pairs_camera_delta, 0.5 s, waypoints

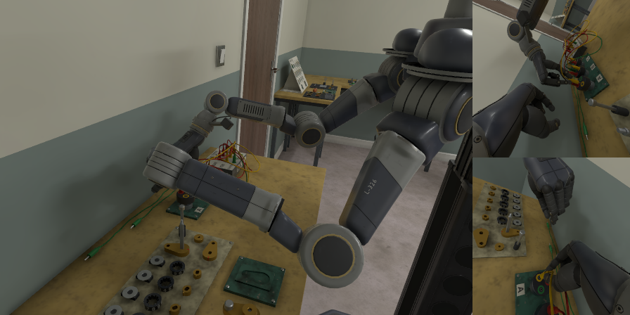R -146 62 888, -2 95 32, -81 18 -56, 0, tips 15 37 124, 16 55 126, 6 45 64, -11 42 57, -22 41 52. L -192 63 761, -52 56 65, -19 66 -73, 8, tips 15 -31 124, 16 -63 126, 6 -44 74, -10 -40 66, -21 -39 60. Base. Camera 1333, 6 -91 -40

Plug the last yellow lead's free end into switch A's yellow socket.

R: position x=+0 y=+10 z=+5 rotation rx=-0.1 ry=+0.0 rz=+0.0 thumb thumb_x=+1 thumb_y=+9 thumb_z=-3 index index_x=+1 index_y=-9 index_z=-3 middle middle_x=+0 middle_y=+0 middle_z=+0 ring ring_x=+0 ring_y=+0 ring_z=+0 little little_x=+1 little_y=-1 little_z=+1 | L: position x=+0 y=+0 z=+0 rotation rx=-0.1 ry=+0.1 rz=-0.3 grip=+1 thumb thumb_x=+0 thumb_y=+0 thumb_z=+0 index index_x=+1 index_y=+1 index_z=+0 middle middle_x=+0 middle_y=+0 middle_z=+0 ring ring_x=+0 ring_y=+0 ring_z=+0 little little_x=+0 little_y=+0 little_z=+0 | base forward=+0 left=+0 turn_left=+0.0
